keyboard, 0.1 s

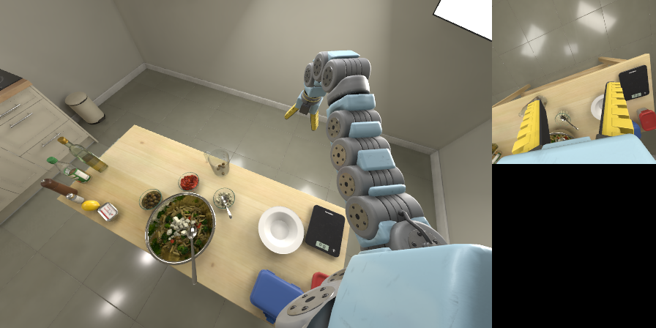R 230 551 528, -1 100 5, 86 3 -50, 92. Base. Camera 969, 0 86 51, 100 0 0

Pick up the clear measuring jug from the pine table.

B -5 -28 2.3
